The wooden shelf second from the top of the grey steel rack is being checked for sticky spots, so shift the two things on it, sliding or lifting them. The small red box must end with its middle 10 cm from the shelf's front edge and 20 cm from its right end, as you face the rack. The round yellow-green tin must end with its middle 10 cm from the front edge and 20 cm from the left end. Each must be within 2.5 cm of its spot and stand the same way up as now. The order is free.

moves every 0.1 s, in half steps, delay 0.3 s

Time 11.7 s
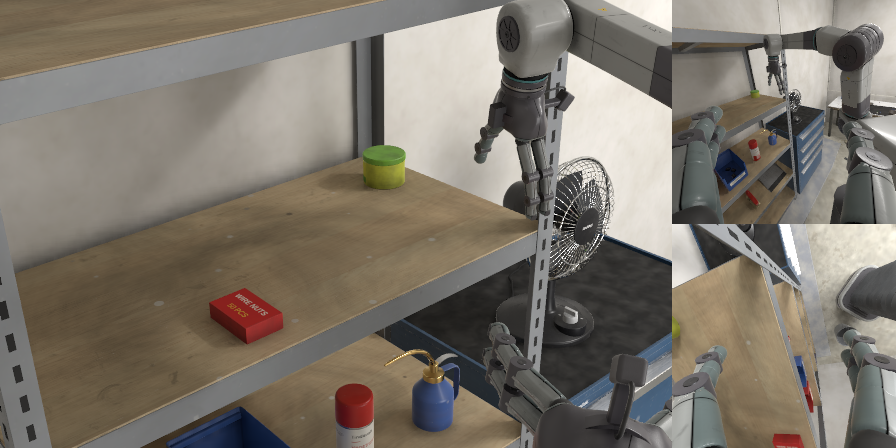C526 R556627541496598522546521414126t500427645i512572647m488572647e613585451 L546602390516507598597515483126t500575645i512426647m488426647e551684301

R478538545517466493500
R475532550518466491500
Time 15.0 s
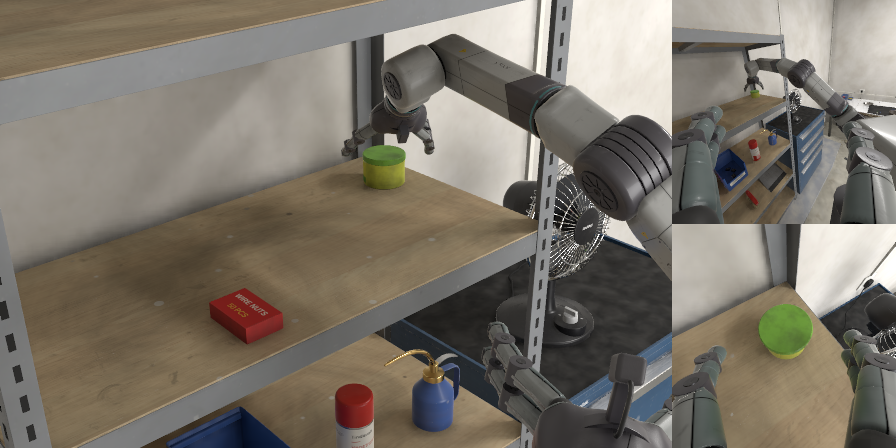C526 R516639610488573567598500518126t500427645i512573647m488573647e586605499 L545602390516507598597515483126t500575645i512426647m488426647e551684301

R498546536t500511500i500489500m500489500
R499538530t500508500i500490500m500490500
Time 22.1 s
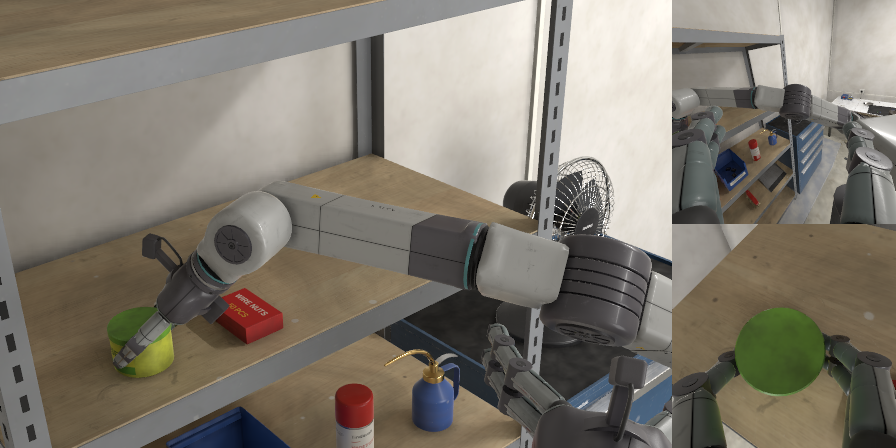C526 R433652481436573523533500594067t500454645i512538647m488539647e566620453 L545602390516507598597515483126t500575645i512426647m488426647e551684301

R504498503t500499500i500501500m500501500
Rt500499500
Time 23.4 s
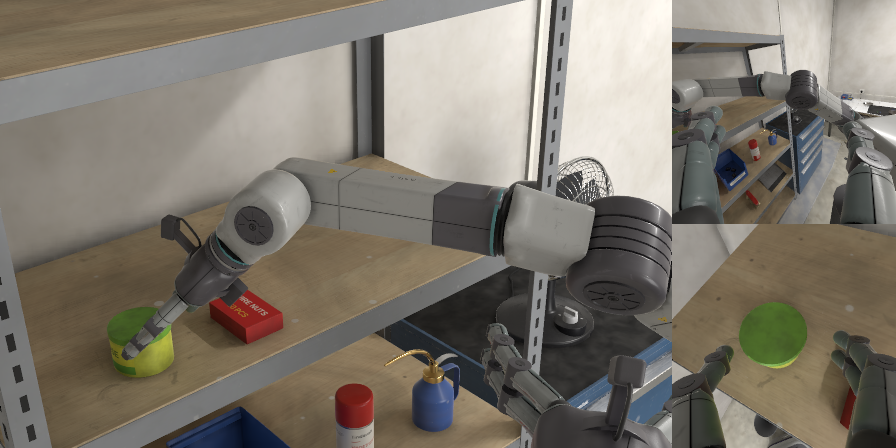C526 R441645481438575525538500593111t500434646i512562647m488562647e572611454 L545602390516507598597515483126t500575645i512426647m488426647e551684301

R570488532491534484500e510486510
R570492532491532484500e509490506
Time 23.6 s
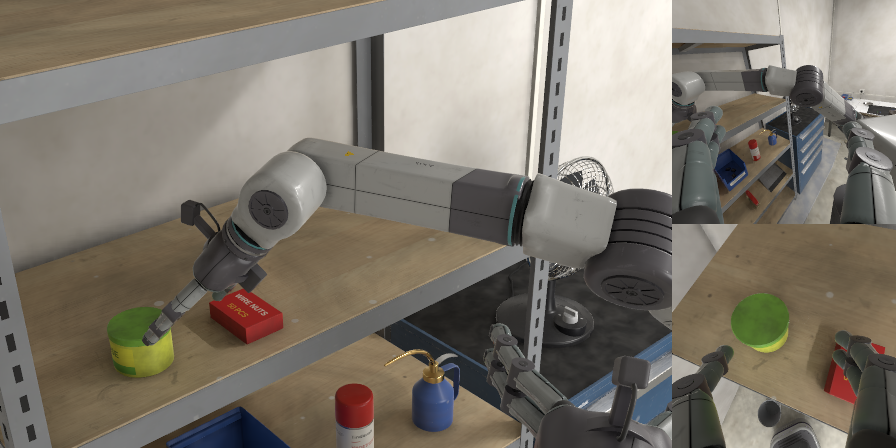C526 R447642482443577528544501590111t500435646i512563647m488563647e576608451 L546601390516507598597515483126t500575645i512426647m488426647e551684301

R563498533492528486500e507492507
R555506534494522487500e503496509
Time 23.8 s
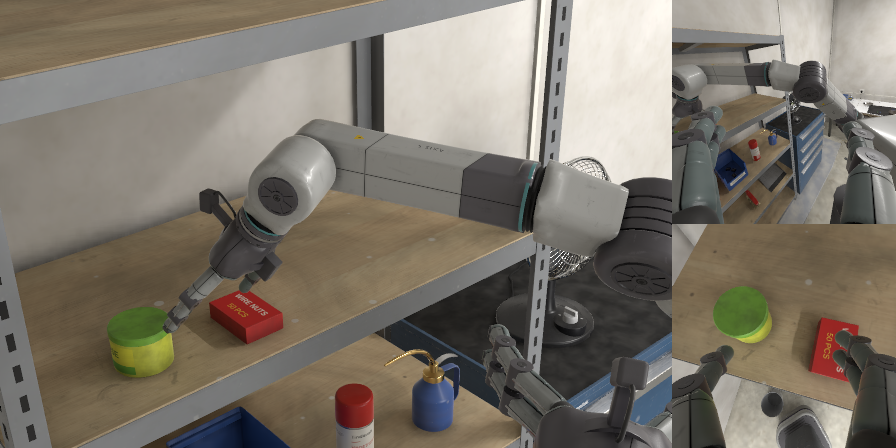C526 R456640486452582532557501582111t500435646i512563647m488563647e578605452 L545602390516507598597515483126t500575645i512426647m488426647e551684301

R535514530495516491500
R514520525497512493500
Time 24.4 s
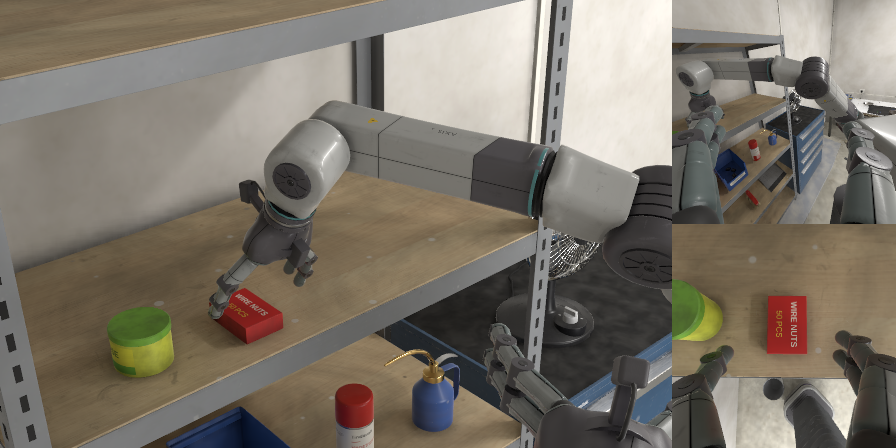C526 R469643494469588536573498568111t500435646i512563647m488563647e581602453 L546601390516507598597515483126t500575645i512426647m488426647e551684301

R506498501t500502500i500499500m500499500
R501508508t500508500i500494500m500493500
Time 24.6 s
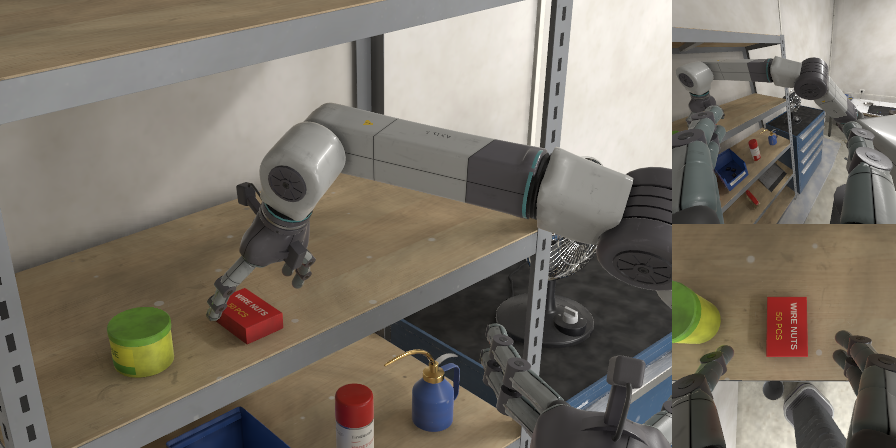C526 R468644495470588536573498568111t500435646i512563647m488563647e580603454 L545602390516507598597515483126t500575645i512426647m488426647e551684301

R493524517t500512500i500489500m500489500
R487538526i500489500m500489500
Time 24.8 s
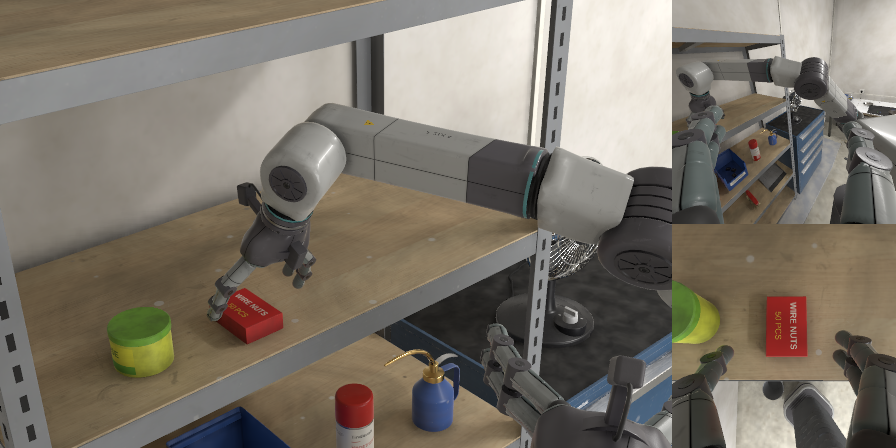C526 R468644495469588536573498568111t500435646i512563647m488563647e580603454 L545602390516507598597515483126t500575645i512426647m488426647e551684301

R485544530500502500500t500507500i500489500m500489500e473526505
R487538528t500505500i500489500m500489500e474528498
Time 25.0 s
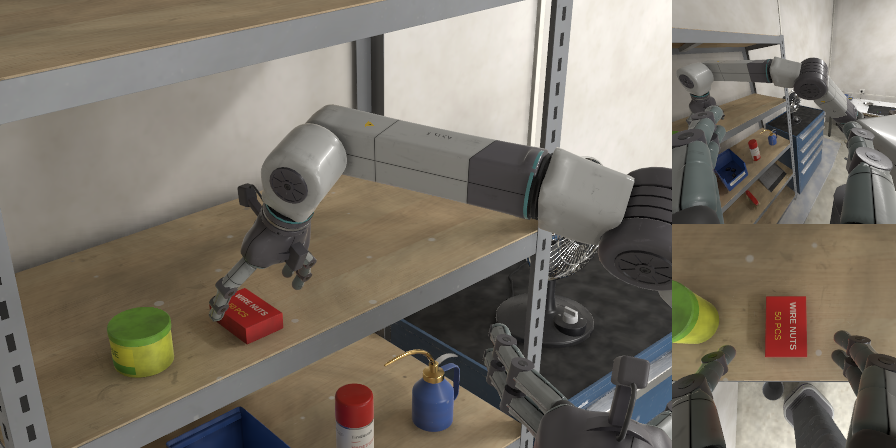C526 R468645495469588536573498568103t500439646i512560647m488560647e580603454 L546601390516507598597515483126t500575645i512426647m488426647e551684301

R493530519t500504500i500489500m500489500e478524500
R498518512t500506500i500489500m500488500e485516506
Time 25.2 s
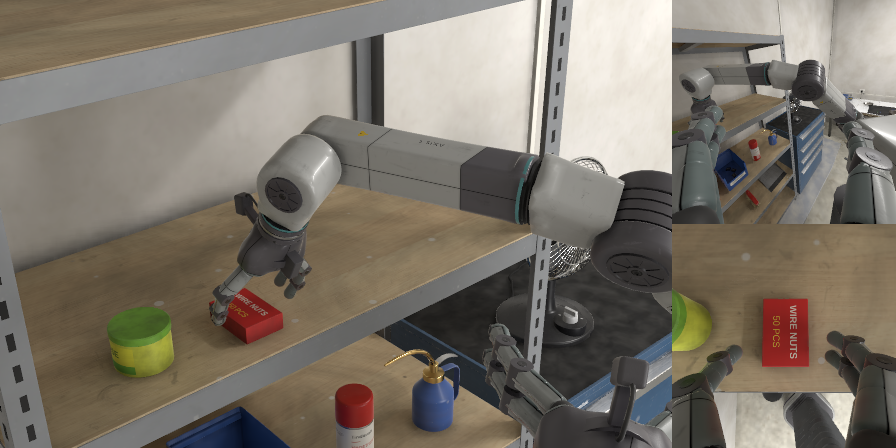C526 R466650498470588535573498568090t500446646i512553647m488553647e578604455 L545602390516507598597515483126t500575645i512426647m488426647e551684301

R501510508t500508500i500488500m500488500e488512508
R501502506t500509500i500488500m500488500e491508507
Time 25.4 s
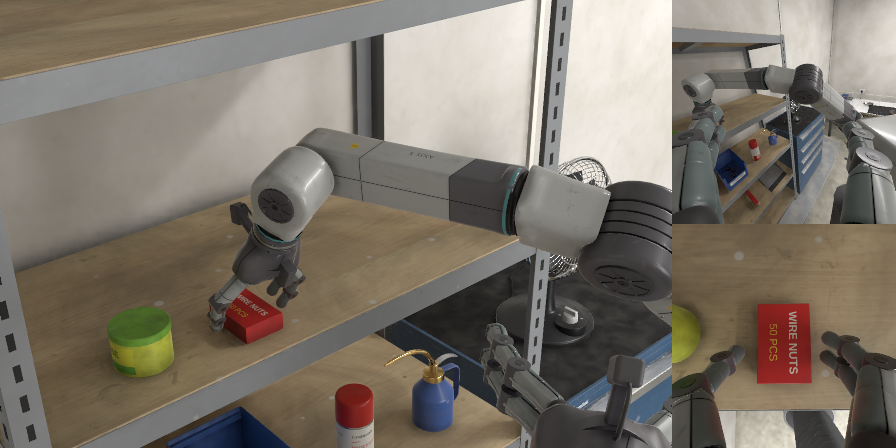C526 R464654501470588536574498567081t500448646i512547647m488546647e575607454 L545602390516507598597515483126t500575645i512426647m488426647e551684301

Rt500509500i500495500m500495500
Rt500508500i500495500m500495500
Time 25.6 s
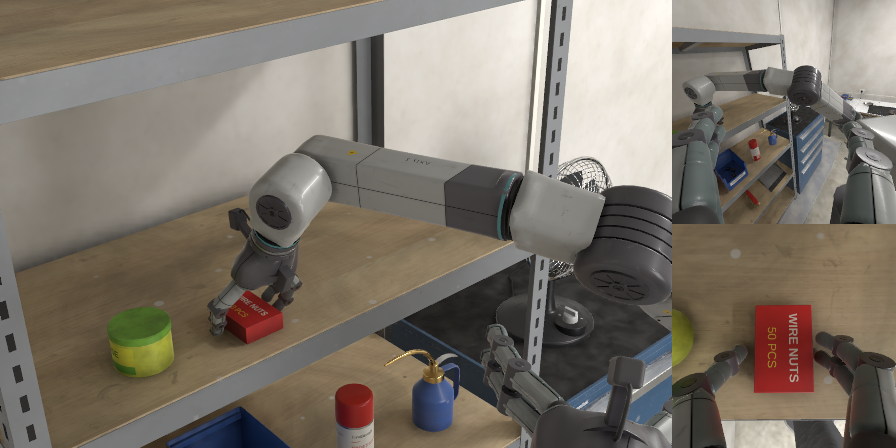C526 R464656502470588536574498567072t500451646i512540647m488540647e575608455 L545602390516507598597515483126t500575645i512426647m488426647e551684301

Rt500501499i500498499m500498499
R502496500t500507499i500490498m500492499
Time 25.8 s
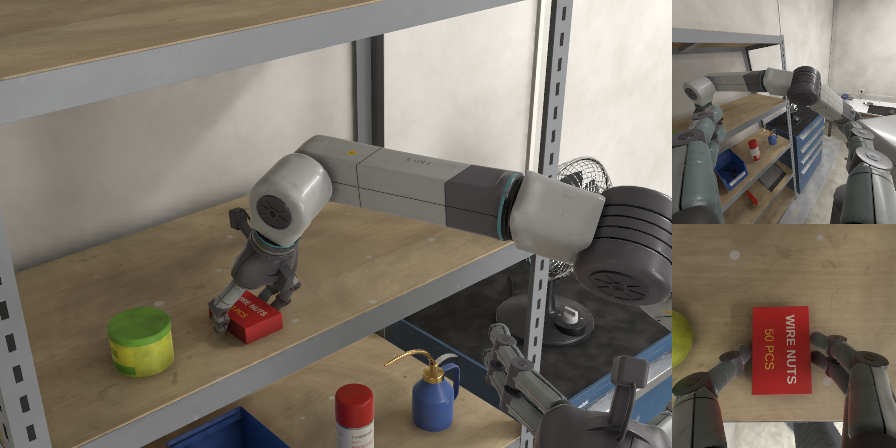C526 R464656502470588536574498567060t500457646i512534647m488535647e574608455 L546601390516507598597515483126t500575645i512426647m488426647e551684301

R504488499t500514497i500484496m500486497
R511474494t500520496i500483496m500485497
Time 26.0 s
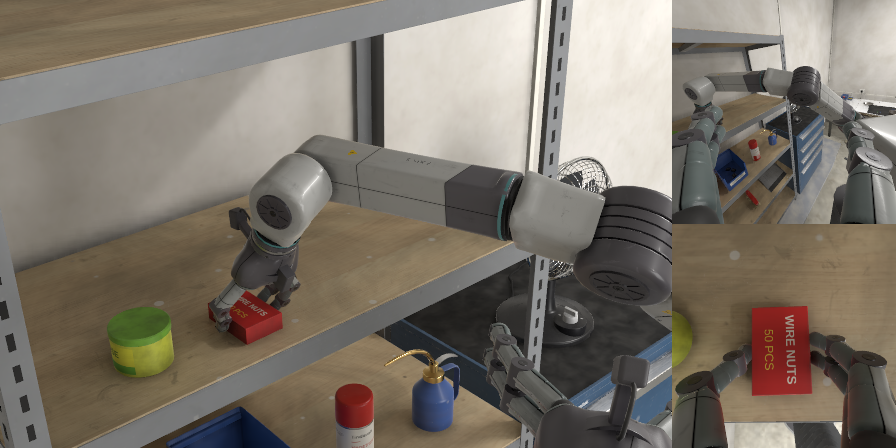C526 R464656502470588536574498567057t500459646i512534647m488534647e574608455 L546601390516507598597515483126t500575645i512426647m488426647e551684301

R517460487
R516466489t500522496i500483496m500485497
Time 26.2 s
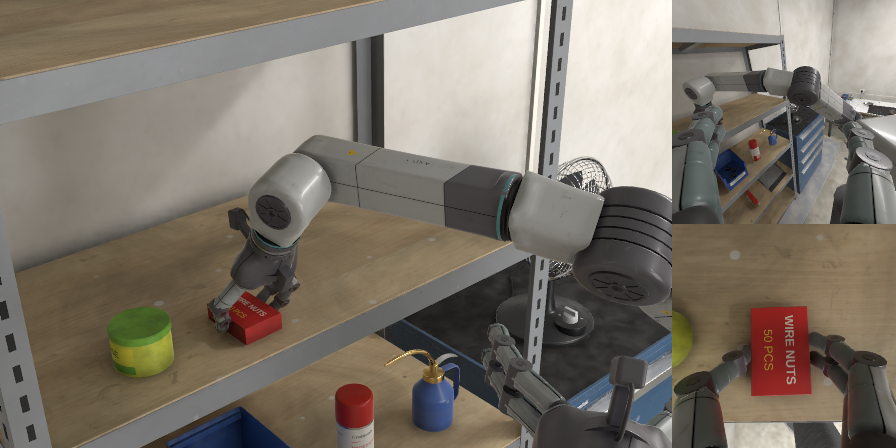C526 R464656502470588536574498567056t500459645i512532646m488532646e574609455 L545602390516507598597515483126t500575645i512426647m488426647e551684301

R511482494t500521496
hold
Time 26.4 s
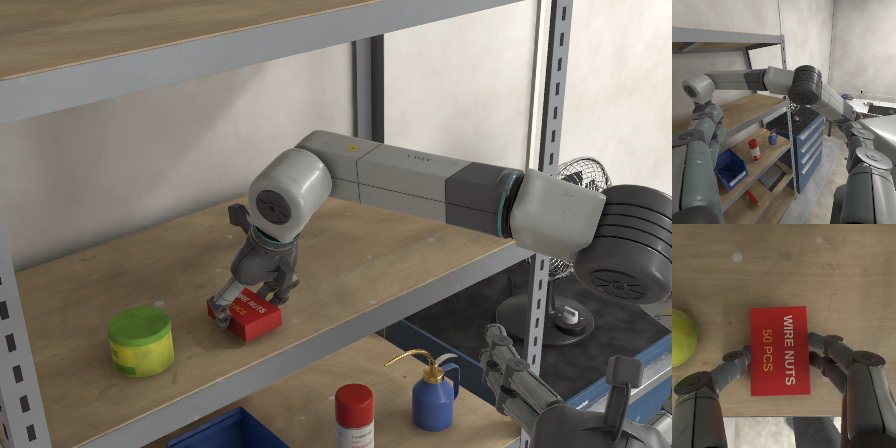C526 R464654501470588536574498567054t500460645i512531646m488531646e575608455 L545602390516507598597515483126t500575645i512426647m488426647e551684301

hold
hold
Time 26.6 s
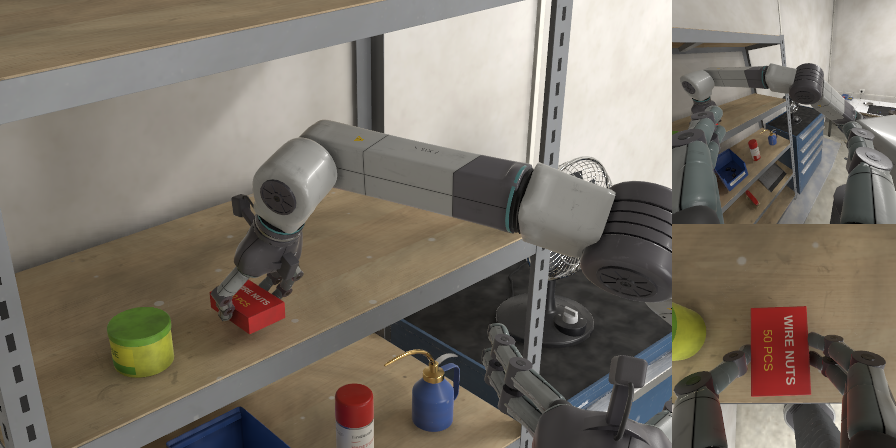C526 R466650500470588536574498567054t500460645i512531646m488531646e576606454 L546601390516507598597515483126t500575645i512426647m488426647e551684301

hold
hold
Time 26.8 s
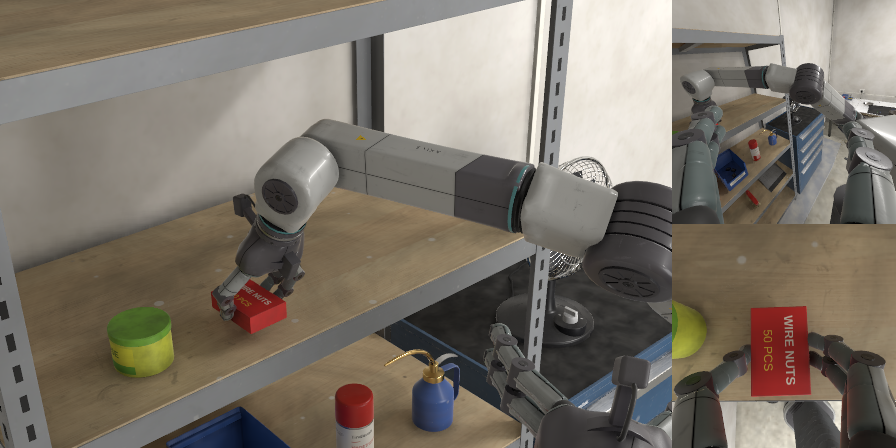C526 R466650499470588536574498567053t500460645i512531646m488531646e576606453 L546601390516507598597515483126t500575645i512426647m488426647e551684301

R504496501
hold
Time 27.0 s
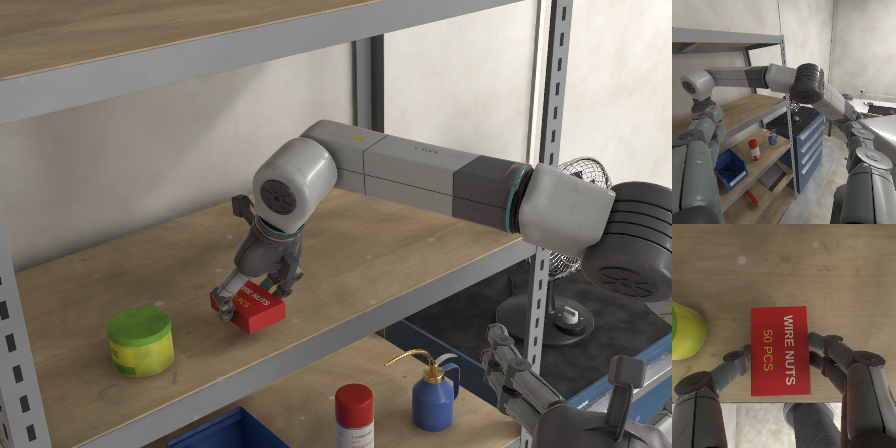C526 R465650500470588536574498567053t500460645i512531646m488531646e576607454 L545602390516507598597515483126t500575645i512426647m488426647e551684301

hold
hold
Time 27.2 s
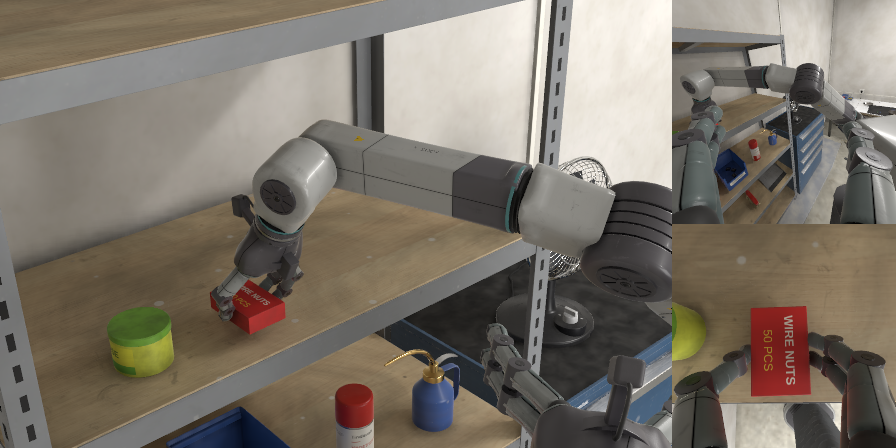C526 R465650500470588536574498567053t500460645i512531646m488531646e576606454 L545602390516507598597515483126t500575645i512426647m488426647e551684301

R521494520500498500500
R542490540
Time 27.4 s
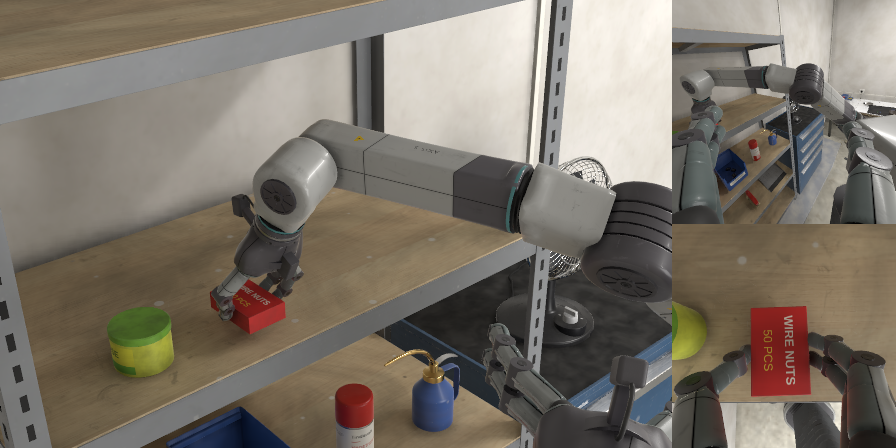C526 R465650500470588536574498567053t500460645i512531646m488531646e576607454 L545602390516507598597515483126t500575645i512426647m488426647e551684301

R566486562500496500500
R582488575500494500500
R591490583500494500500
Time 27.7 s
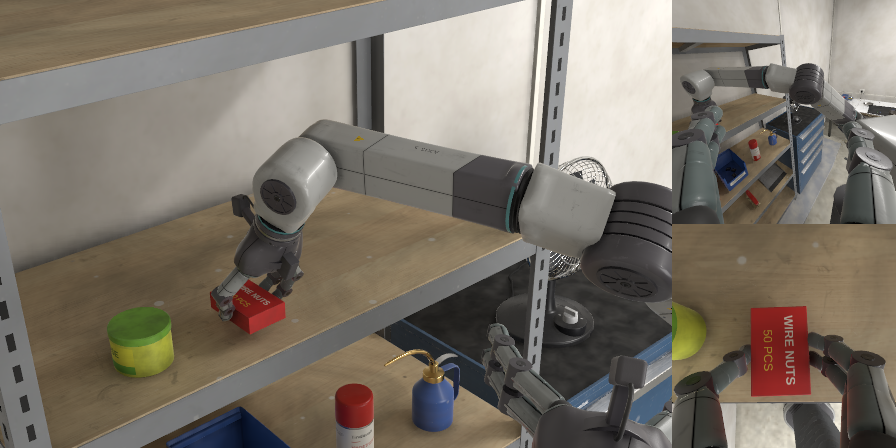C526 R466650501470588536574498568053t500460645i512531646m488531646e577606454 L545602390516507598597515483126t500575645i512426647m488426647e551684301

R588494580498494500500
R585496582500494500500e543468520
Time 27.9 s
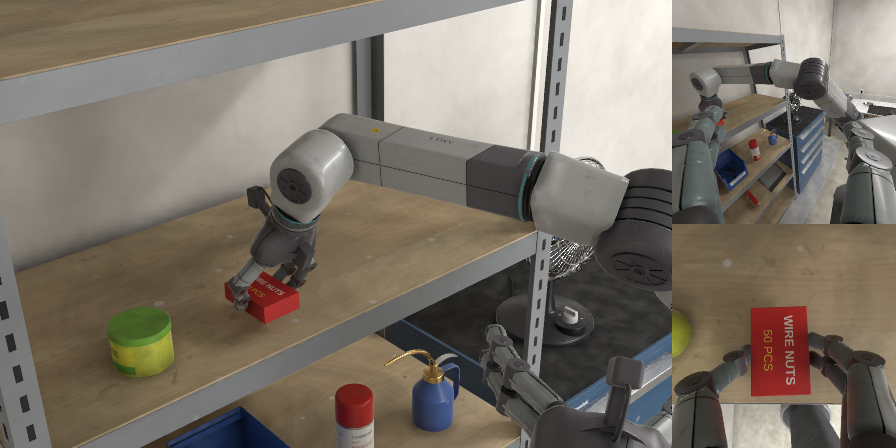C526 R472649506469588536573498568053t500460645i512531646m488531646e581602454 L545602390516507598597515483126t500575645i512426647m488426647e551684301

R583496581500492500500e540474517
R584498579500492500500e533480510
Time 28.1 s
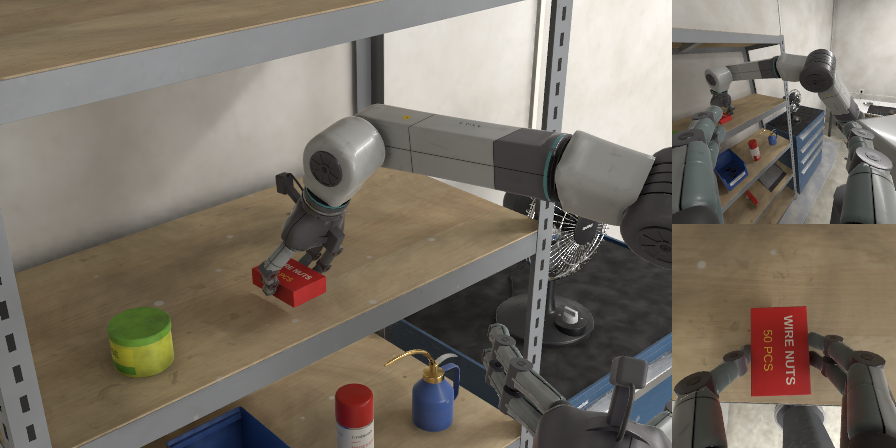C526 R481648515468588535571498570053t500460645i512531646m488531646e588596455 L546601390516507598597515483126t500575645i512426647m488426647e551684301

R587498582500492498500e527484509
R589500582500494498500e522486512
